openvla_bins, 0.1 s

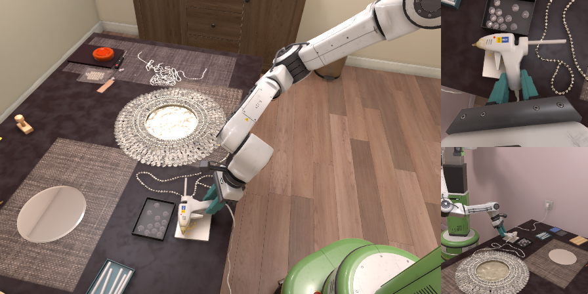R -29 164 838, -50 66 57, -20 -73 66, 29. Camera 1496, 4 -66 -75

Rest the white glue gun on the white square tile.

128 128 128 128 128 128 0
